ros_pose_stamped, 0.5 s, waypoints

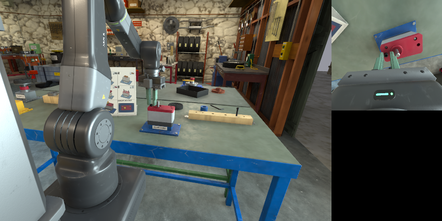R 437 -79 129, 0 0 -100, -24 -97 0, 18. Base. Camera -264 -262 367, 92 15 -36, 17 -98 2
pose: {position: {x: 0.4370, y: -0.0786, z: 0.1291}, orientation: {x: -0.993, y: 0.122, z: 0.001, w: 0.002}}
gripper: {position: 0.0179}
base: {forward: 0.0000, left: 0.0000, turn_left: 0.000}

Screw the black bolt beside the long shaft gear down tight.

pose: {position: {x: 0.4372, y: -0.0783, z: 0.1284}, orientation: {x: -0.992, y: 0.123, z: 0.002, w: 0.001}}
gripper: {position: 0.0000}
base: {forward: 0.0001, left: 0.0000, turn_left: 0.000}
